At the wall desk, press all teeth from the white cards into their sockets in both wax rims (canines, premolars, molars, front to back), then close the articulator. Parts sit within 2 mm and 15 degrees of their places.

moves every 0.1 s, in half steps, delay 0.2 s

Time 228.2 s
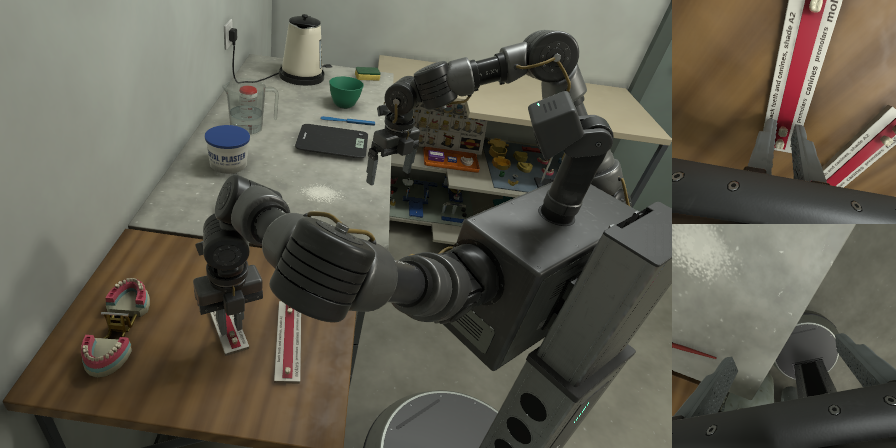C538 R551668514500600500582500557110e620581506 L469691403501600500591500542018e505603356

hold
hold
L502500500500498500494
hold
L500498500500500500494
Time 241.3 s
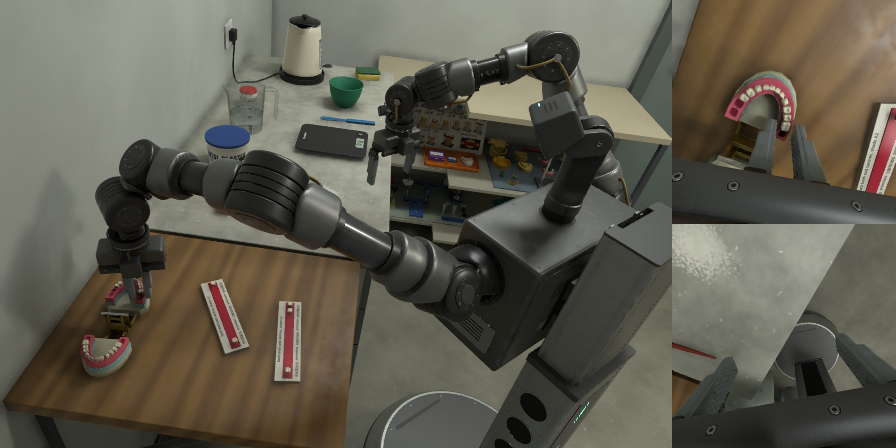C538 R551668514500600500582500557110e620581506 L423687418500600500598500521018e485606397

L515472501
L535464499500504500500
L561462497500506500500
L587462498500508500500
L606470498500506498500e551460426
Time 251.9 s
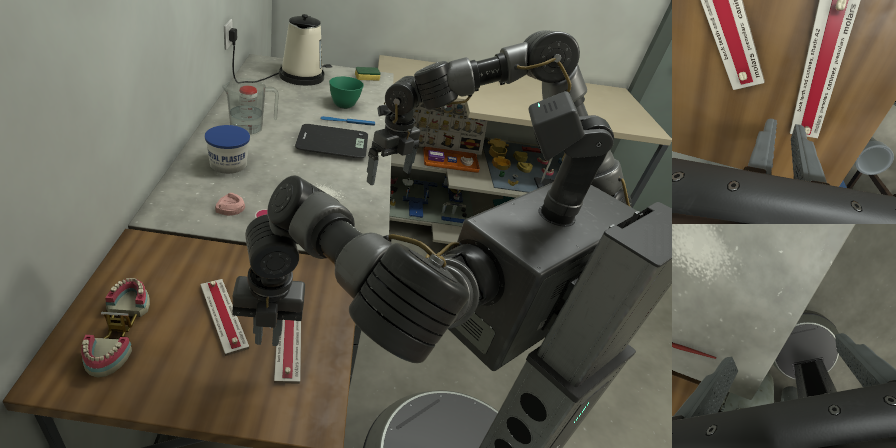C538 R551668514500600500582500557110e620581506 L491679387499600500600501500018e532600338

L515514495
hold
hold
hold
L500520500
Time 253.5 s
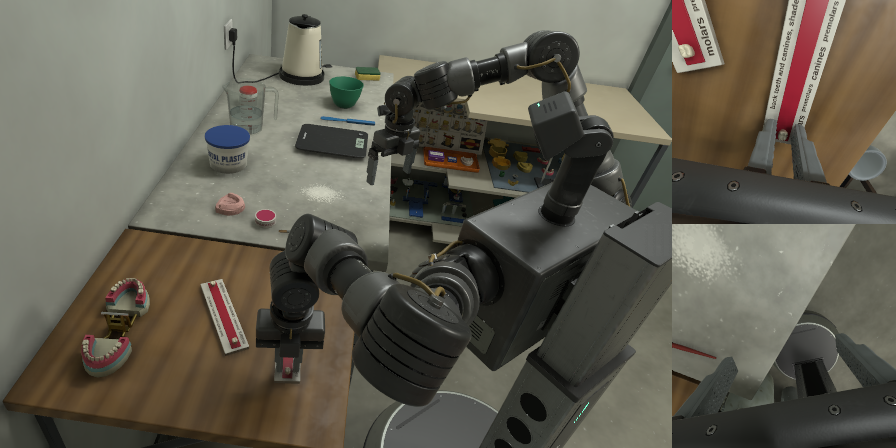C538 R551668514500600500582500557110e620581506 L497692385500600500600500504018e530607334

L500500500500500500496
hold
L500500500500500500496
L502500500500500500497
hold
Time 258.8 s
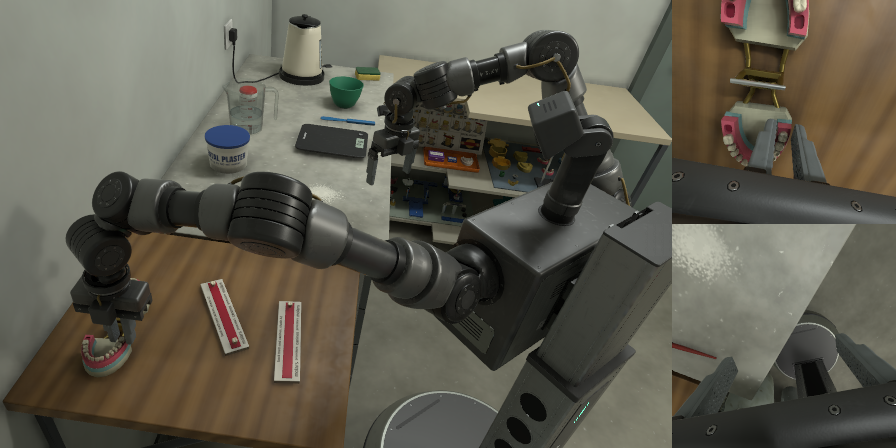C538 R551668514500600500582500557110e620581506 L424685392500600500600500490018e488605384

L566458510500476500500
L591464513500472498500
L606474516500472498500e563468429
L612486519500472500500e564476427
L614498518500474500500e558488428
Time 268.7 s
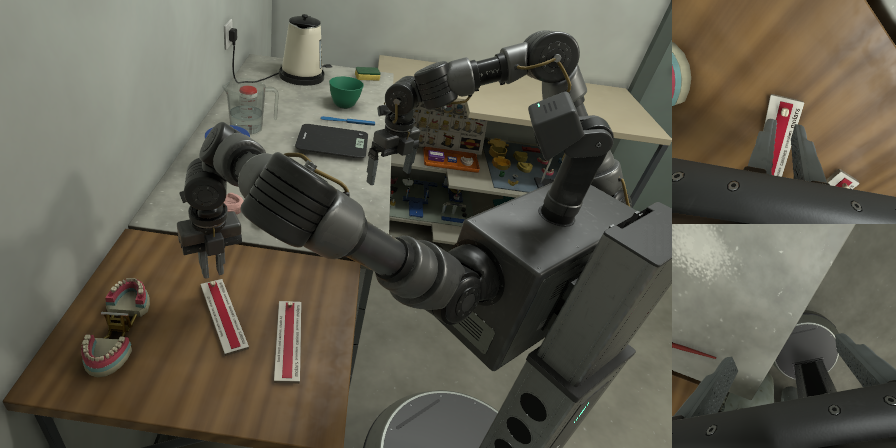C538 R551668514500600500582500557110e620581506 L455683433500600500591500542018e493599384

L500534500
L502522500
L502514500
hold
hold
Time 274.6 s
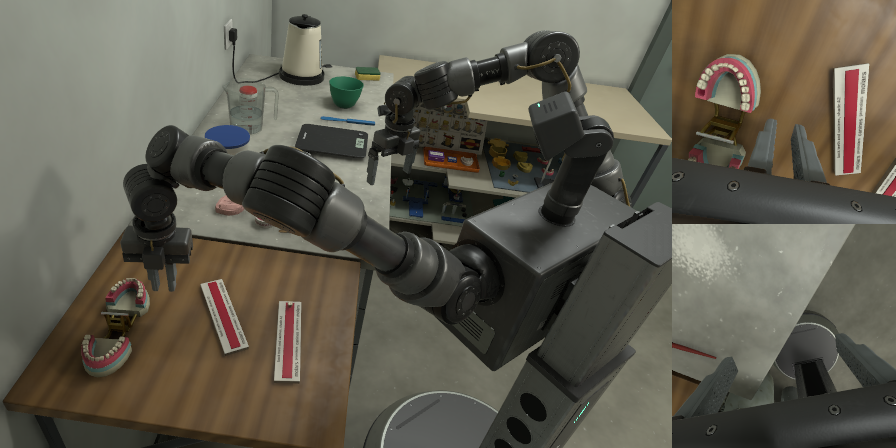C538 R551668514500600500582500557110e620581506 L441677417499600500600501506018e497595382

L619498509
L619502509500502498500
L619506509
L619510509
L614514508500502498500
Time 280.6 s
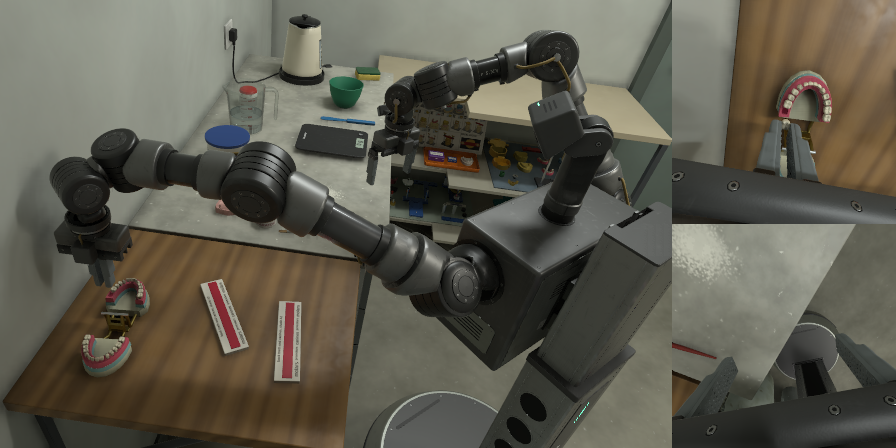C538 R551668514500600500582500557110e620581506 L409677416500600500599500490008e481612414

L500500500
L500502500
L500516500
L500534500
L500538500502500500500
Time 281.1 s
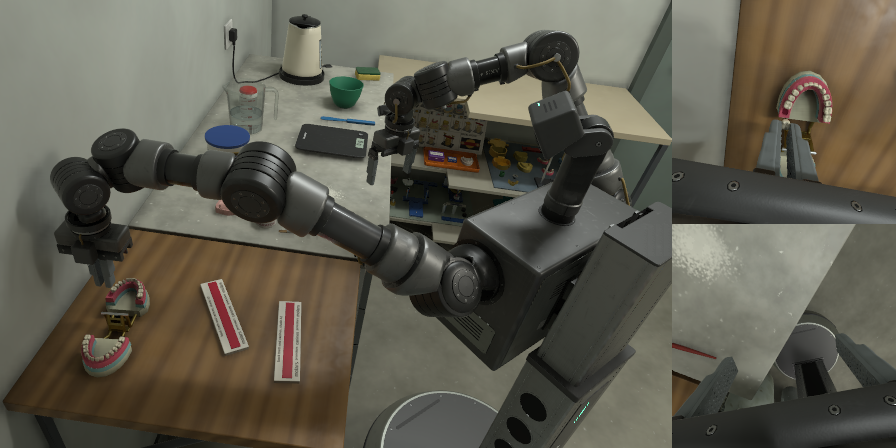C538 R551668514500600500582500557110e620581506 L409678416500600499599500490008e480613414

L500532500
L500520500
L502514500
L502512502
L502512500
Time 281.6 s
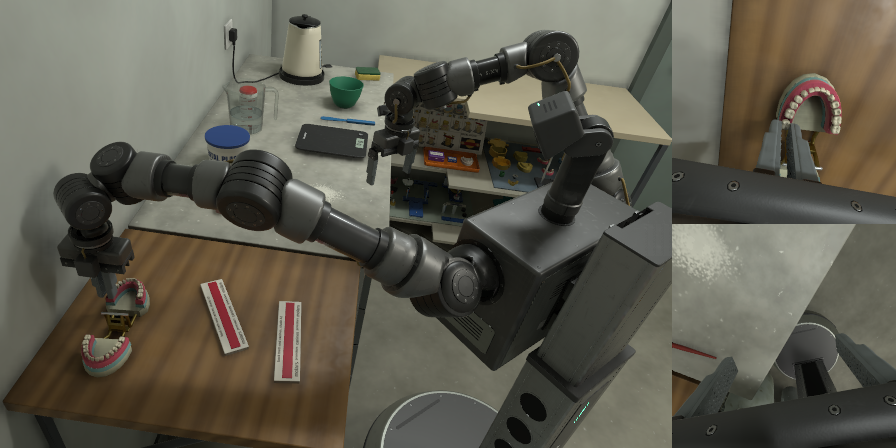C538 R551668514500600500582500557110e620581506 L409685416500600500599500490008e479615411

L500508500
hold
hold
L500508500500500498510
hold
hold
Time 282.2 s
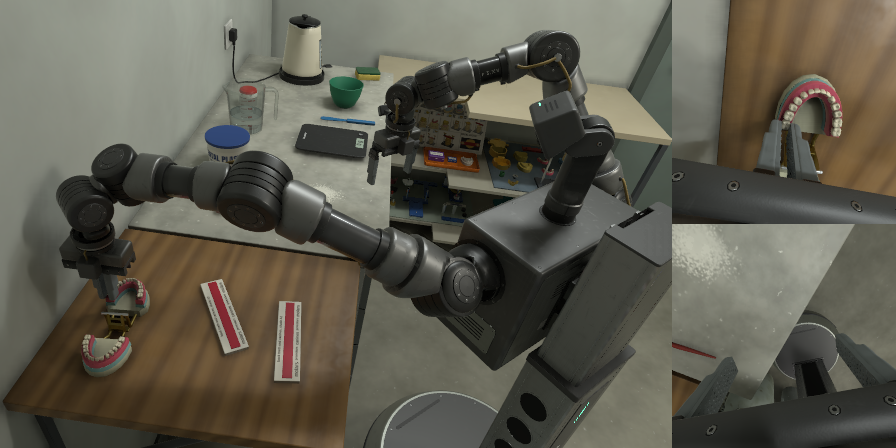C538 R551668514500600500582500557110e620581506 L409686416500600500599500490011e479615411

hold
L502494500
L502482498
L501468494500498502540
L504448483500496500540
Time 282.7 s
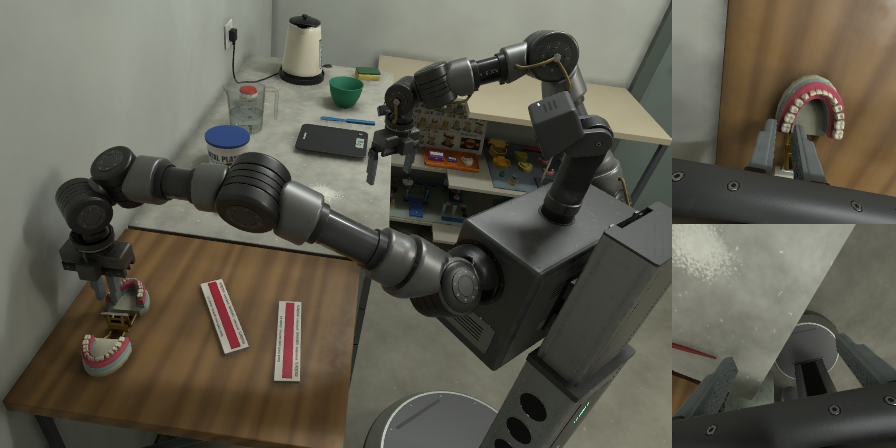C538 R551668514500600500582500557110e620581506 L409686416500600500599500490018e479615411

L510432469500494500540
L519422445498494500540
L525428425500494500540
L525446417500494500535
L522464422500494500500
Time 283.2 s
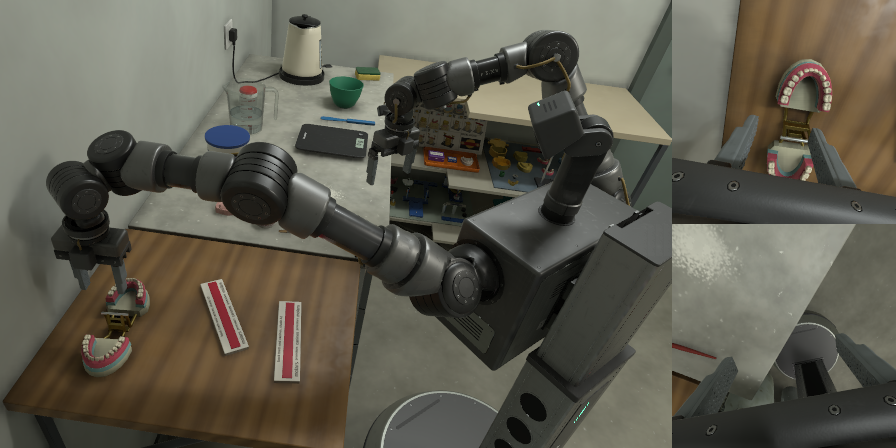C538 R551668514500600500582500557110e620581506 L411672408500600500600500493071e483608408

L518482441500494498500
L514490458
L508496480498496500500
L502500491498498500500
hold
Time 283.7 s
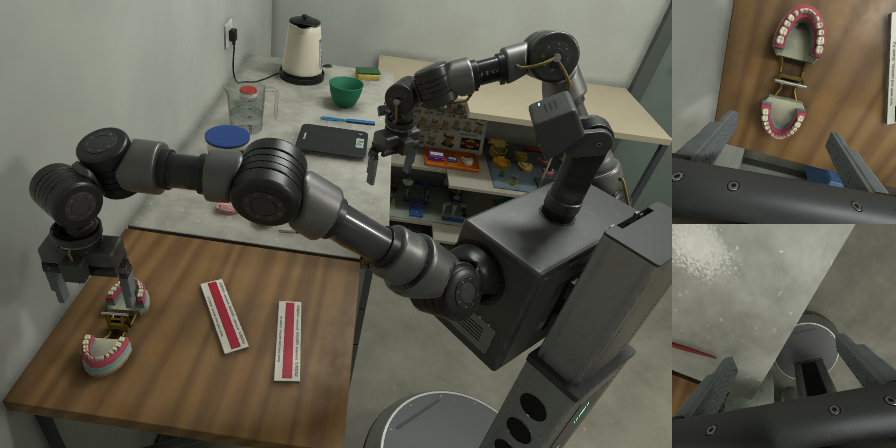C538 R551668514500600500582500557110e620581506 L416665393500600500600500498099e486603401

L500500500
hold
L502498500 B500500499
R502500502 L502498498 B500500498
L501500496 B500500496
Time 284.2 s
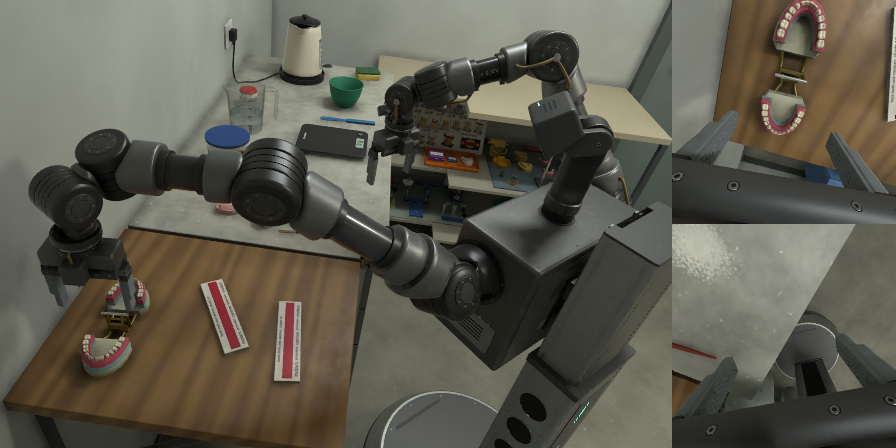C538 R551668514500600500582500557110e620581506 L416666393500600500600500498099e486603401

R505500503500502500500 L503500493500498500500 B500500494
R505500505 L502500489 B500500492
R508500506500502500500 L505498485500498500500 B500500491
R508500506 L505498478500498500500 B500500489
R507500504500502500500 L506500474500496500500 B500500487
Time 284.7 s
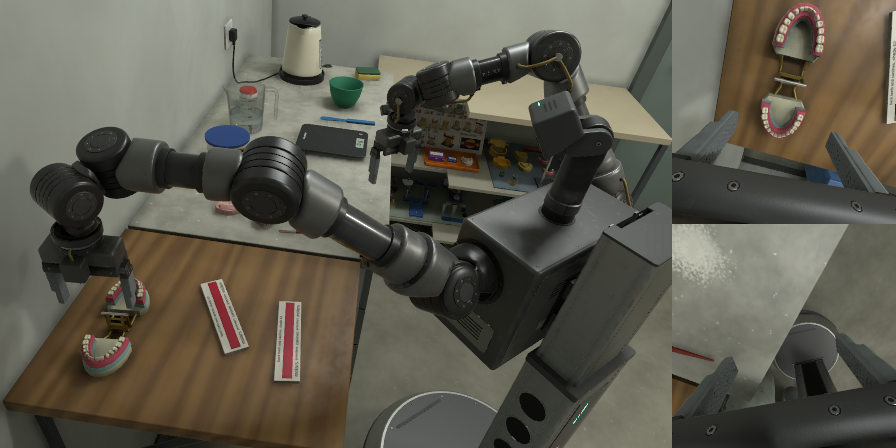C538 R554668516500600500584500554110e622581507 L415665395500600500600500497099e486603403

R505500505 L504500468500496500500 B500500485
R505500505500502500500 L505498464500494500500 B500500484
R505500505500502500500 L507498457500494500500 B500500483
R505498503 L509500452500494500500 B500500481
R505498503500502500500 L509500447500494500500 B500500480
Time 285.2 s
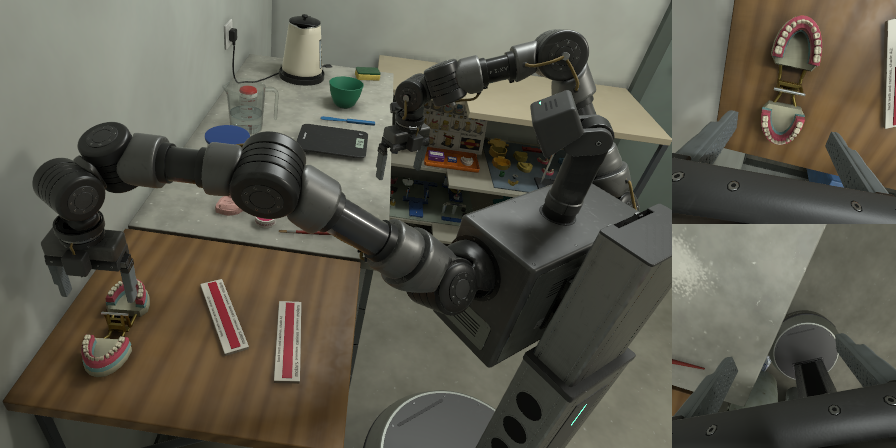C538 R559668521500600500587500549110e627581508 L415665398500600500600500496099e485603406

R505500503 L509500443498492501500 B500500479
R505500503 L509498438498492501500 B500500478
R505500502 L511500435500490500500 B500500477
R505500502500502500500 L512500432500490500500 B500500476
R505500502 L512500429500490500500 B500500476
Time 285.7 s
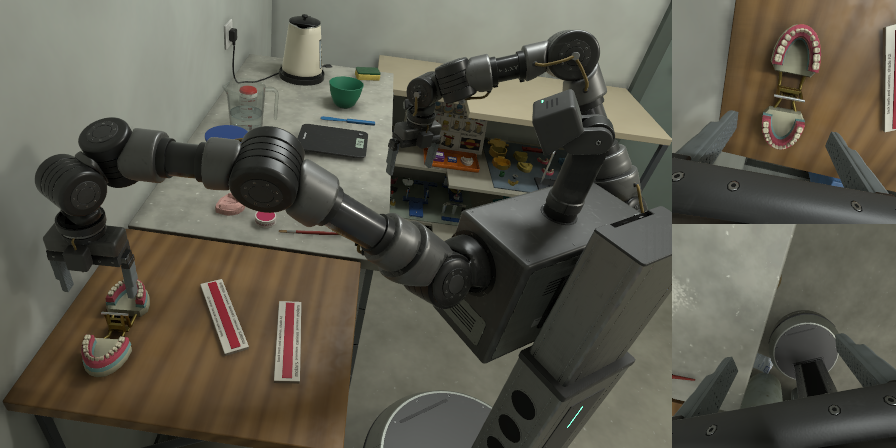C538 R567668526500600500591500541110e634580508 L414665400500600500600500494099e484603409

L511498426500490500500 B500500475
R503500501 L514500425500490500500 B500500474
R503500501 L514500424498490501500 B500500474
L514500421498490501500 B500500474
L512498420500490500500 B500500475
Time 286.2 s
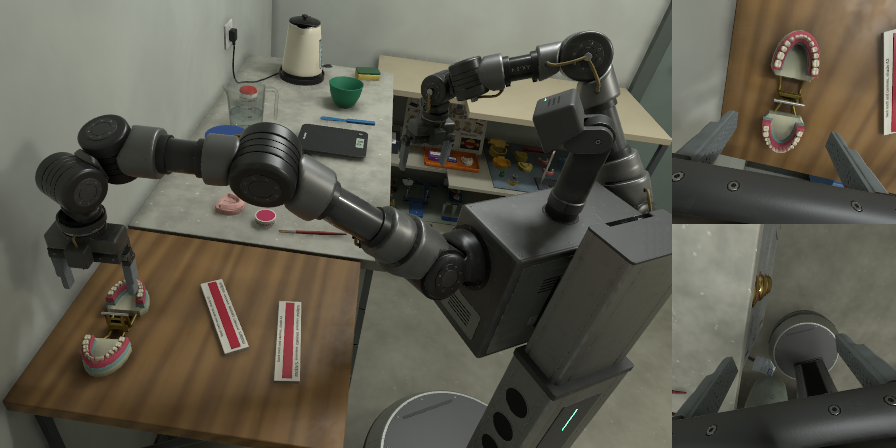C538 R578668532500600500595500531110e642580507 L414666402500600501600500494099e483603412

L512498418500490500500 B500500475
L511500419499488498500 B500500475
L513500421497488499500 B500500476
L513500423498490501500 B500500476
R499500498 L512498423500490500500 B500500477
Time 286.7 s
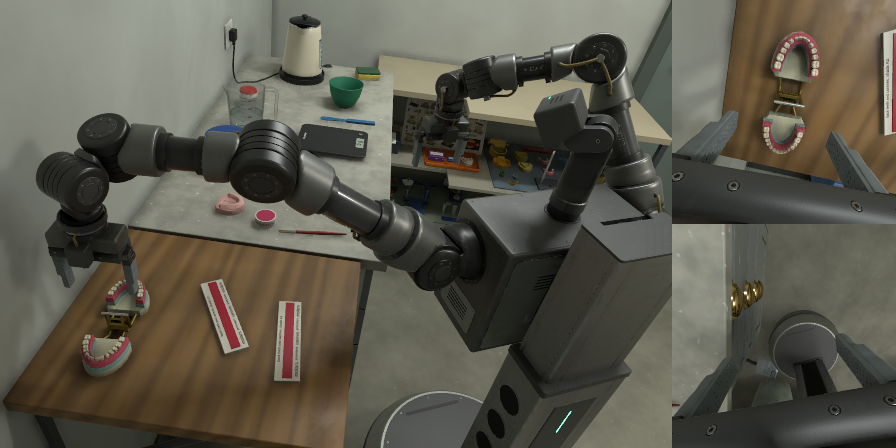C538 R587668536500600500597500524110e649580506 L414666402500600501600500494099e482604417

L511498424500490500500 B500500478
R496498498 L511500426500490500500 B500500479
R494500499500498500500 L511502430500490500500 B500500480
L512500433500490500500 B500500481
R496500498 L512498437497492500500 B500500483
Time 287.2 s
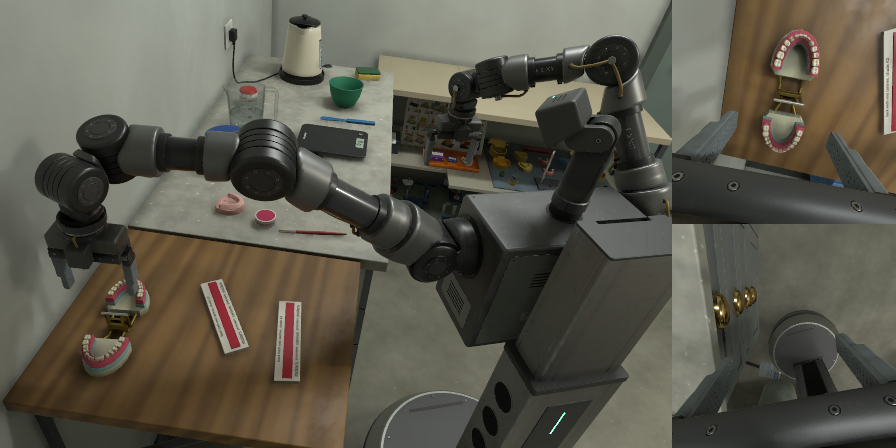C538 R595668539500600500599500515110e654580504 L414666401500600501600500494099e482606419

L510498440497492500500 B500500485
R494500499500498500500 L509498443500492500500 B500500486
R494500499 L508500448500492500500 B500500488
R493500498 L508500455500494500500 B500500489
R493500498500498500500 L507500461 B500500491
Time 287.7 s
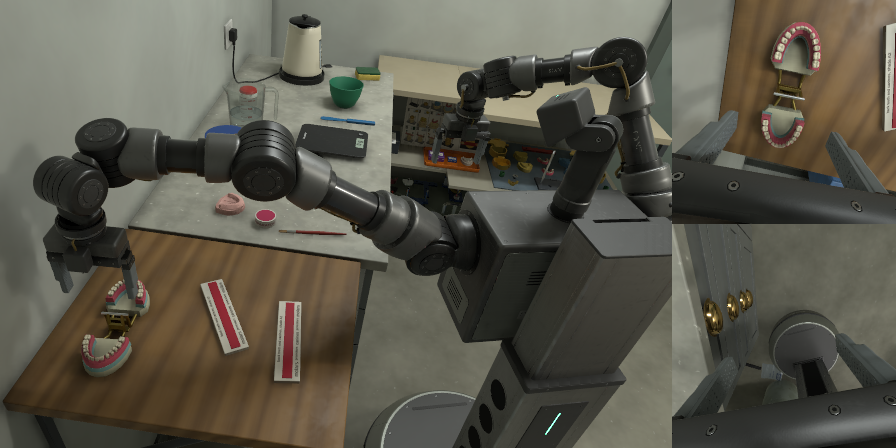C538 R600668540500600500599500511110e657581502 L415665398500600501600500496099e482607421

R493500498 L505500465500496500500 B500500493
R493500498500498500500 L506500469 B500500495
R493500498500498500500 L505500475500496500500
R493500498 L505500481
R493500498500498500500 L503498485498496501500
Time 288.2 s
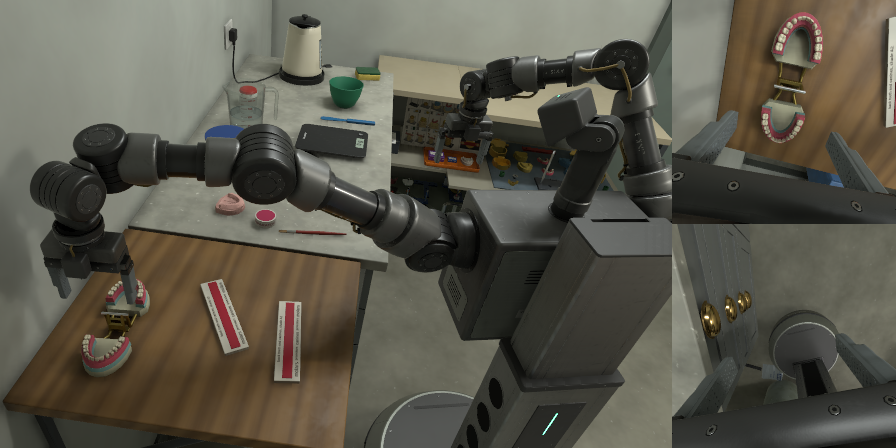C538 R601668540500600500599500510110e657581501 L415666396500600501600500496099e482608420

L502498487
R497500500
L500500497
hold
hold
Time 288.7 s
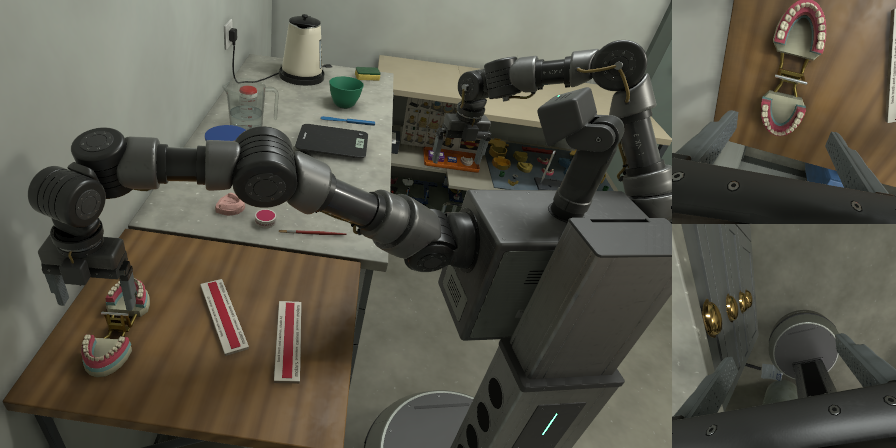C538 R600668540500600500599500511110e656581501 L416665393499600500600501498099e482609419

hold
L502504499504500499500
L500510497510500499500
L500518497523500499500
L500522494533500501500
L502530493538500499500
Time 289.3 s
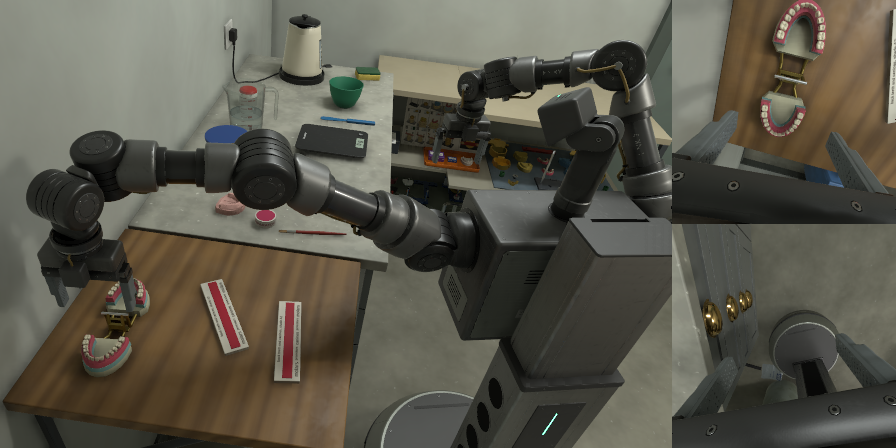C538 R600668540500600500599500511110e656581501 L416667392500600504600500498099e481611416

L501534492540500501500
L500536494541500499500
L500534494541500499500
L500536494538500499500
L500536494538500499500
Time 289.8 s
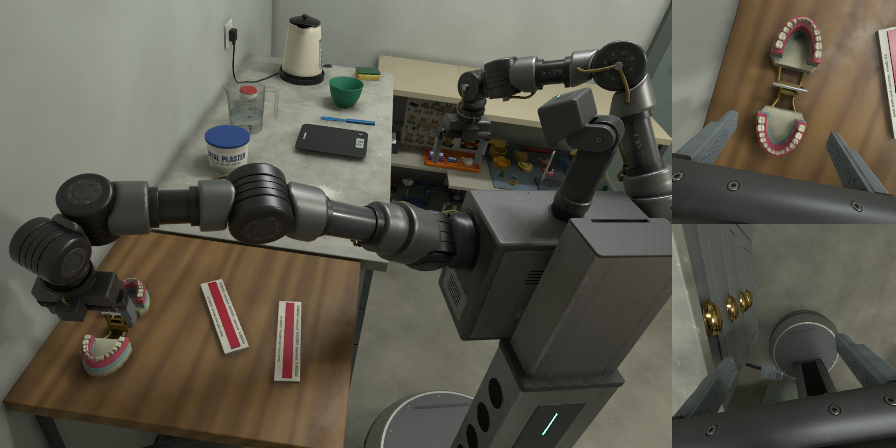C538 R600668540500600500599500511110e656581501 L416674391500593536600500499099e481622403

L500530500538500499500
L501524502538500499500
L500516503534500500500e504558465
L503510503528500500500e505548469
L503504503518500500500e504528481
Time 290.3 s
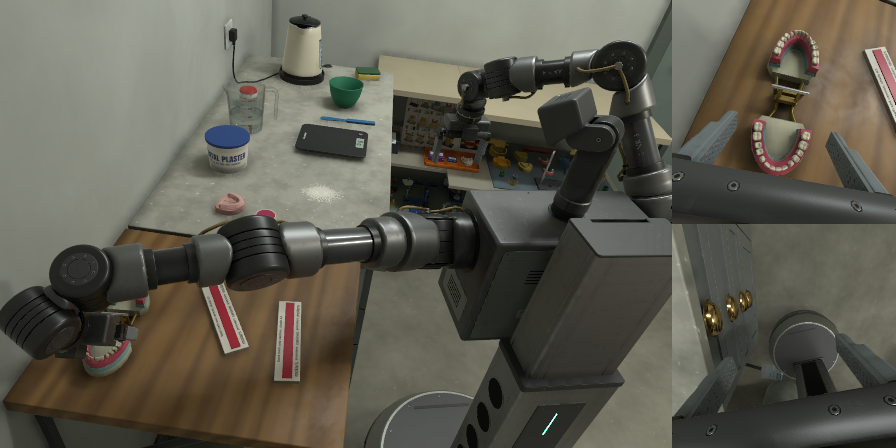C538 R600668540500600500599500511110e656581501 L416682391501577564600500499099e480638393

hold
L500498500
hold
hold
L500522503e507498489
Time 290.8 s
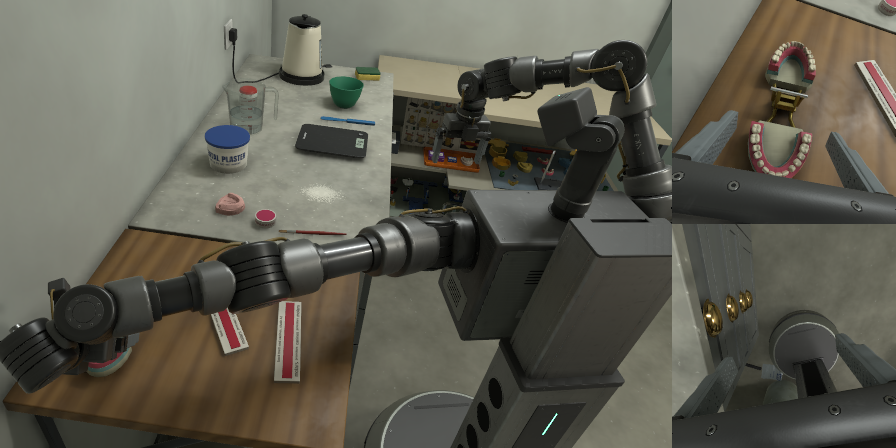C538 R600668540500600500599500511110e656581501 L416683391501570572600500499099e481642391

L499544508e510500484
L501552510e509504482
L499544508e505508490
L501528504500500500500e502508493
L500514503e500506497
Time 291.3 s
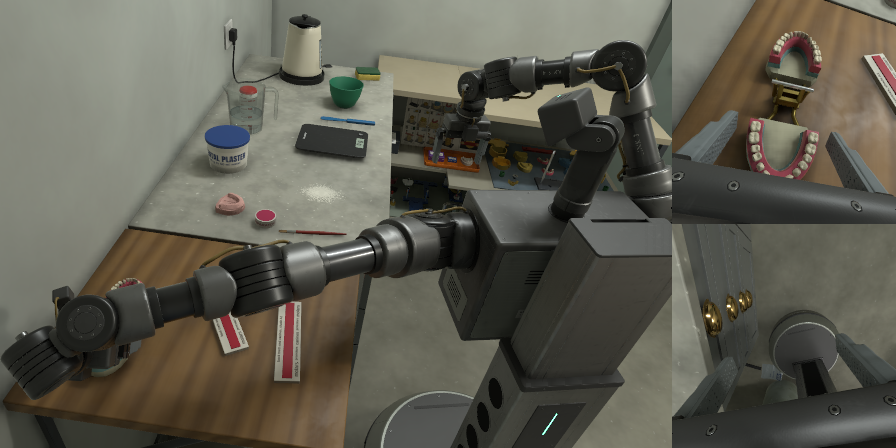C538 R600668540500600500599500511110e656581501 L416691392501569572600500498099e483643388

L500504500
hold
hold
L500500500500500500460
L500500500500500500460
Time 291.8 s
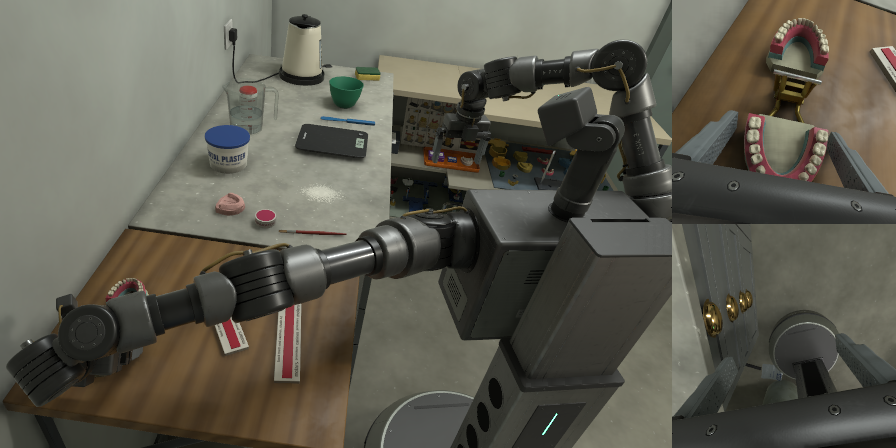C538 R600668540500600500599500511110e656581501 L416693393501569572600500498099e483643388

L502498499500500500460
L503498500500500500460
L503498500500500500490
L503498500500500500490
L500498500500500500490
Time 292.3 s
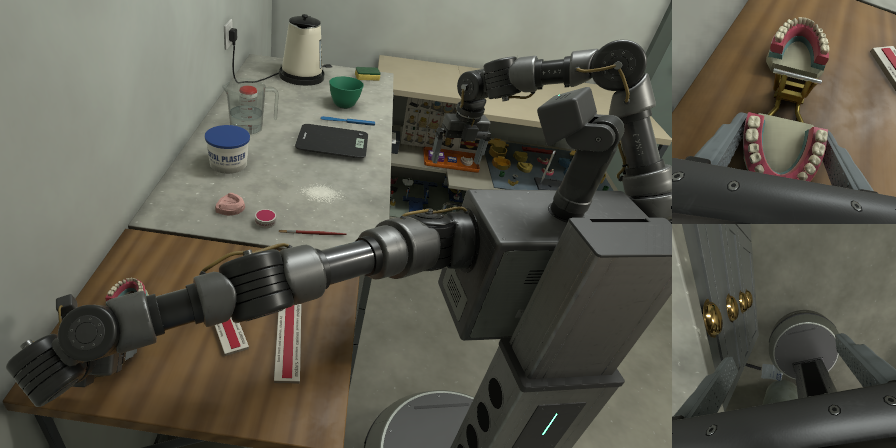C538 R600668540500600500599500511110e656581501 L416693393501569572600500499079e483643388

hold
hold
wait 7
L503494497493500501500
L502490496483500501500
L502486493472502500500
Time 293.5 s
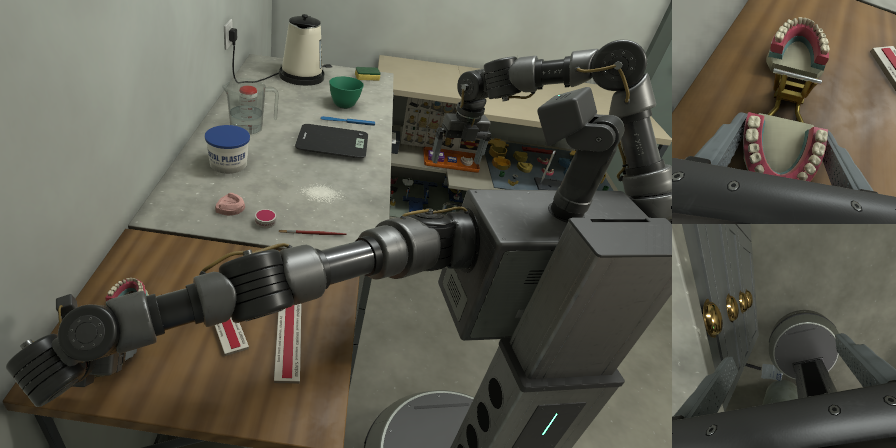C538 R600668540500600500599500511110e656581501 L416693393501570571600500498079e483643388

L501482492464502501500
L502480490459500501500
L502478490459500501500
L502478493459500501500
L500478494460500499500
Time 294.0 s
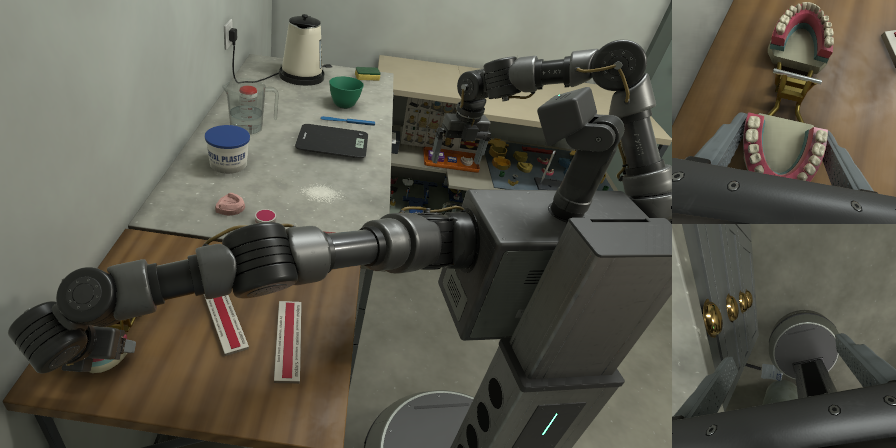C538 R600668540500600500599500511110e656581501 L416690391501588548600500498079e484626392

L500478494459500501500
L502478496459500501500
L502476499459500501500
L503476500460500499500
L501476502460502499500
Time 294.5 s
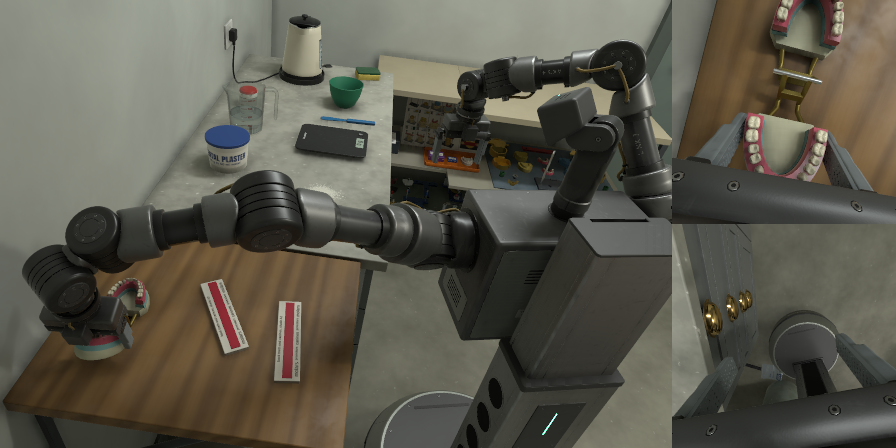C538 R600668540500600500599500511110e656581501 L416685390500599516600500498079e485612404

L501478502459500501500
L501478504459500501500
L502478506459500501500
L501478507460500499500
L501480507460500499500
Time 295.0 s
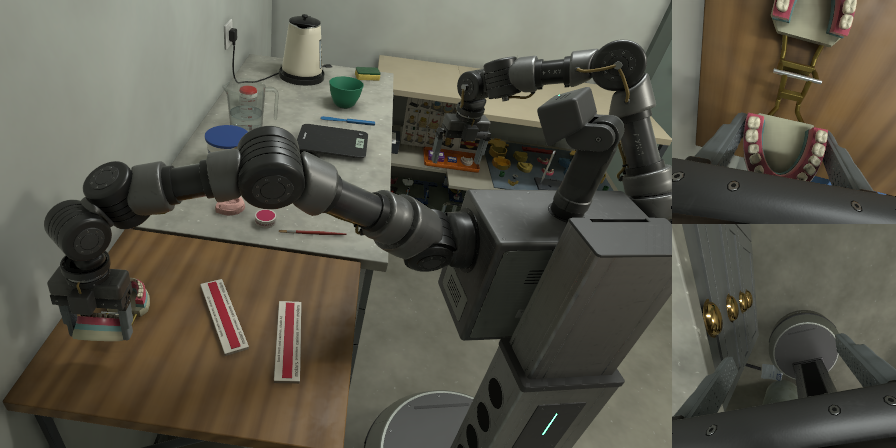C538 R600668540500600500599500511110e656581501 L416680390500599485600500498079e484604420

L502480509459500501500
L503482510459500501500
L502482512459500501500
L500484513460500499500
L502484514460500499500
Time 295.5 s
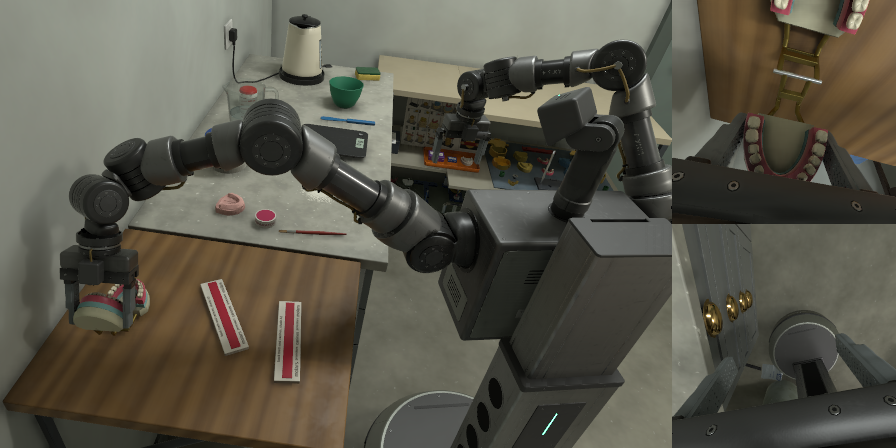C538 R600668540500600500599500511110e656581501 L416675392499586450600500498079e483603439

L502486514460500499500
L503486516459500501500
L503488516459500501500
L501488517460500499500
L501490517460500499500
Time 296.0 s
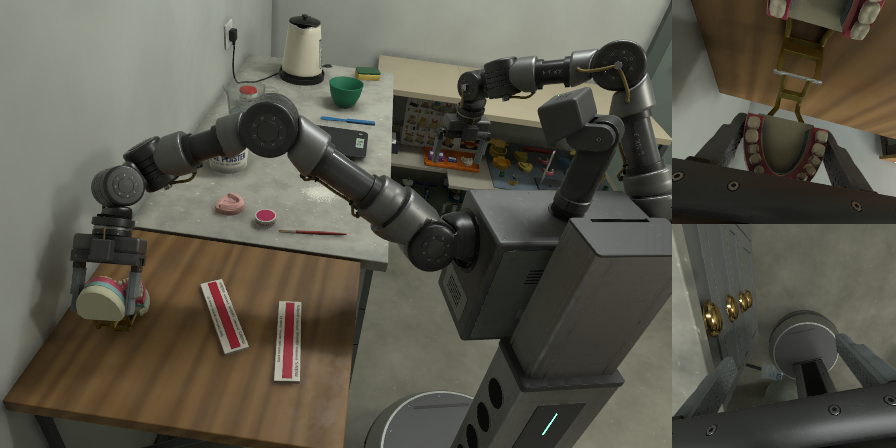C538 R600668540500600500599500511110e656581501 L416672396498564423600501498079e481609458

L501492517460500499500
L501492520460500499500
L501494520459500498500
L500496518460500499500
L500498516467500499500
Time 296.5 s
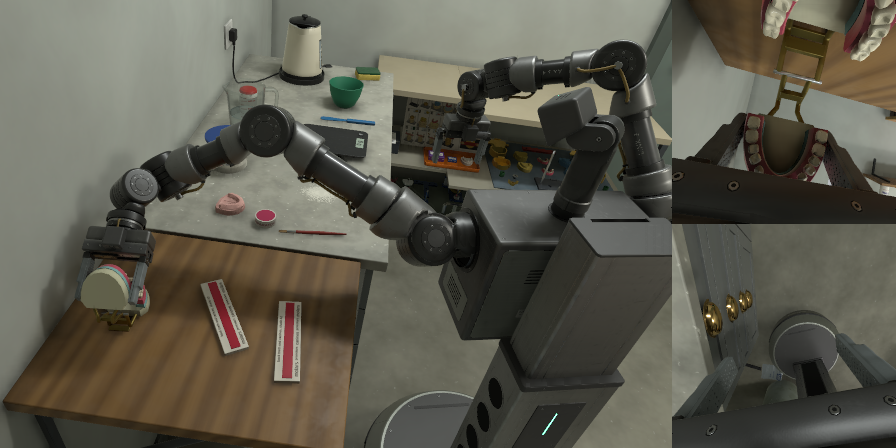C538 R600668540500600500599500511110e656581501 L416670400498538408600501498079e479625475

L502498512476500499500
hold
L501500502
hold
hold
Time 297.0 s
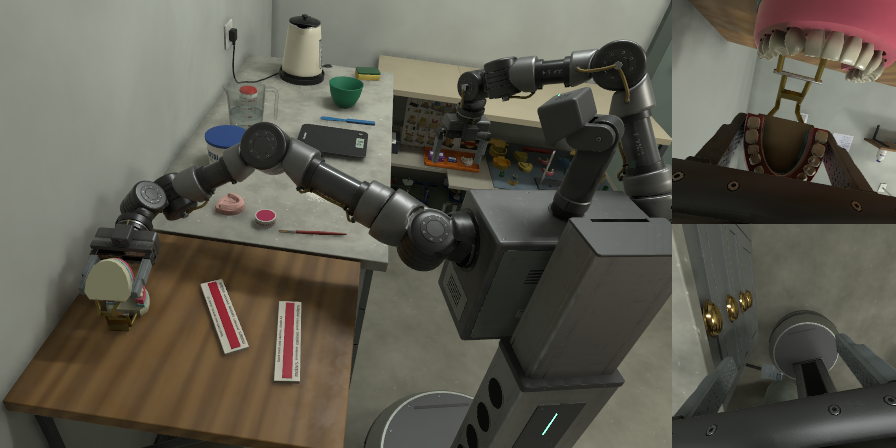C538 R600668540500600500599500511110e656581501 L416669403498518402600501498079e478636481

L500502503502500499508e499496490
L501504507506500498500e498490488
L502506514512502498500e498480488
L501508520514502498500e502472490
L500508521517500499508
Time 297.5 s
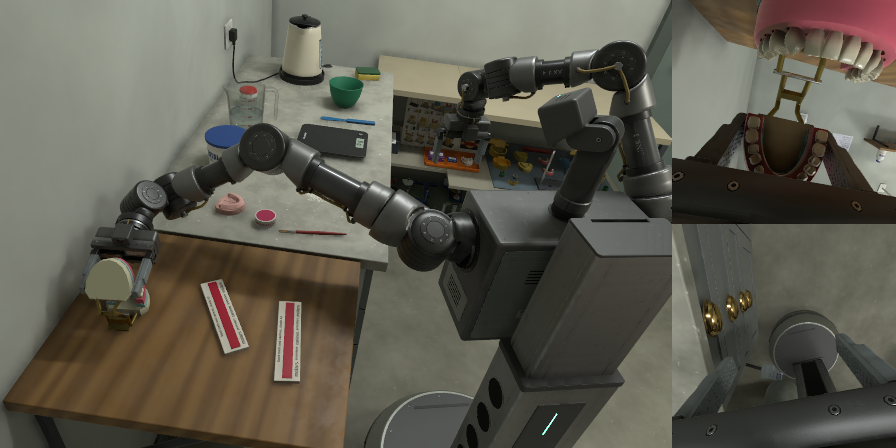C538 R600668540500600500599500511110e656582501 L416670404498520402600500498079e478635479

L500510521518500500500
L498512520518500500500
L498514520516500500500
L499514517517500499500
L499516514517500499500
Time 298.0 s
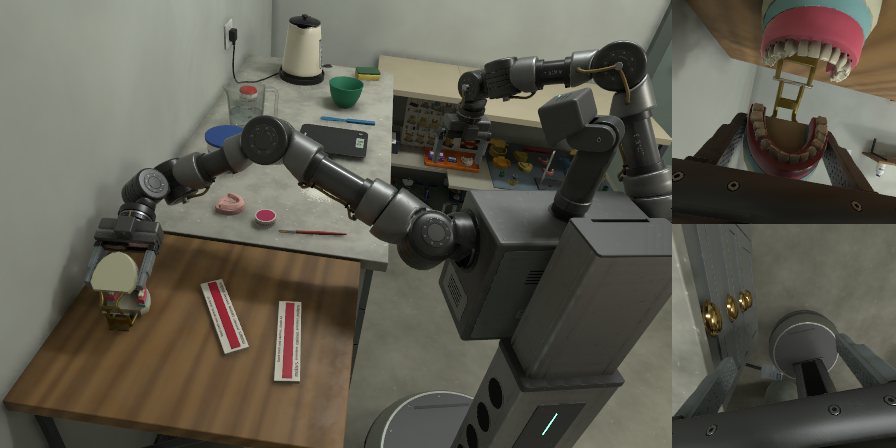C538 R600668540500600500599500511110e656581501 L416671409498532405600500498079e479629478

L500516513517500499500
L500516513516500500500
L500516513516500500500
L500516513514500501500
L502514512511500501500
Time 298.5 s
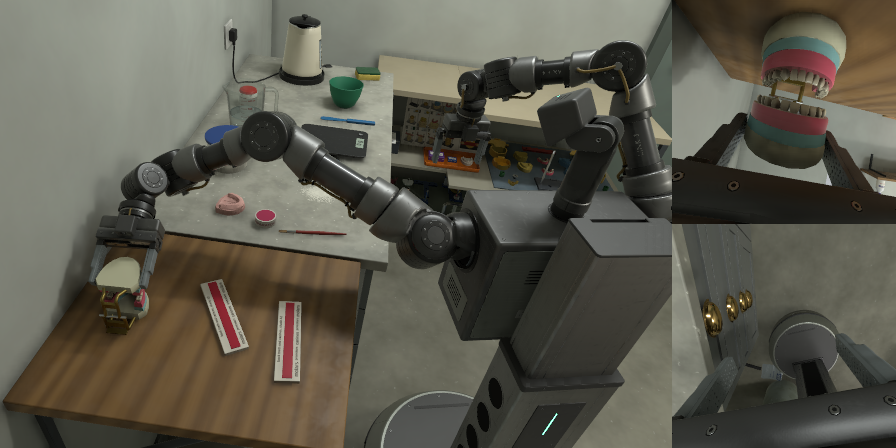C538 R600668540500600500599500511110e656581501 L416675413498544410600499498079e480625476

L502510509508500501500
L501512507507500499500
hold
L498510501
hold
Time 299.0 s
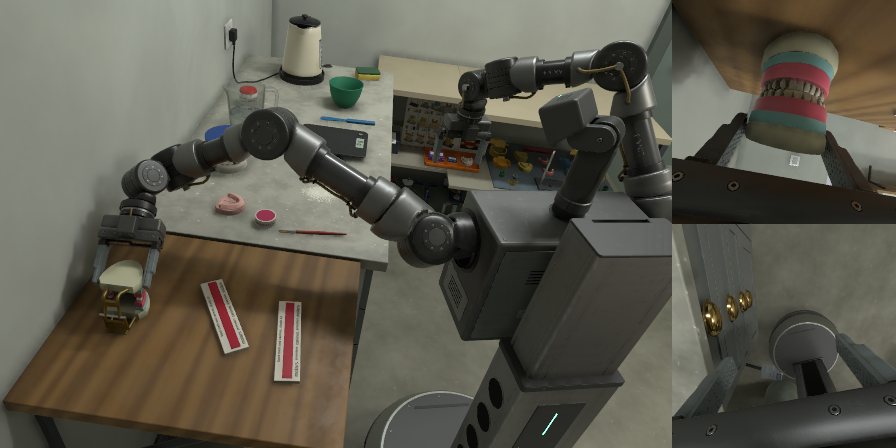C538 R600668540500600500599500511110e656581501 L417676414498549413600500498079e480623474

hold
L497510500503500500520
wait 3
L500498500500500500500
L503496500
L502494506503500500500
